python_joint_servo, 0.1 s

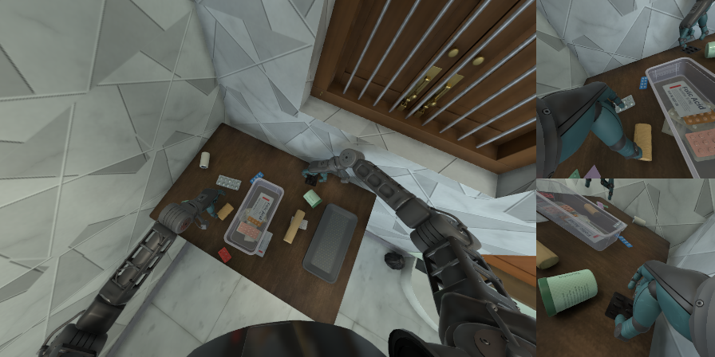R joints 32 41 -53 68 92 -54 -62, 508 -254 794, -14 3 -99, 42 91 -3, 37, tips 15 11 113, 14 83 115, 6 43 74, -10 40 66. L joints -7 42 -26 116 33 -49 20, 410 180 859, -7 -19 -98, -94 34 1, 58, tips 15 3 124, 15 -97 125, 6 -43 74, -10 -40 66. Torso joints 467. Base. Head -6 69. Camera 216 -6 1605, 36 -4 -93, -10 -99 0
right.servo_j([0.554, 0.724, -0.920, 1.194, 1.603, -0.941, -1.076])
right.gripper.move(0.037)
right.move_thumb(0.015, 0.011, 0.113)
right.move_index(0.014, 0.083, 0.115)
right.move_middle(0.006, 0.043, 0.074)
right.move_ring(-0.010, 0.040, 0.066)
left.servo_j([-0.122, 0.740, -0.455, 2.019, 0.568, -0.859, 0.350])
left.gripper.move(0.058)
left.move_thumb(0.015, 0.003, 0.124)
left.move_index(0.015, -0.097, 0.125)
left.move_middle(0.006, -0.043, 0.074)
left.move_ring(-0.010, -0.040, 0.066)
torso.move(0.467)
base.move(0.000, 0.000, 0.000)
head.move(-0.101, 1.198)

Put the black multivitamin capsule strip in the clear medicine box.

right.servo_j([0.552, 0.672, -0.916, 1.100, 1.613, -0.938, -1.152])
left.move_thumb(0.016, 0.003, 0.124)
left.move_middle(0.006, -0.043, 0.075)
head.move(-0.102, 1.197)
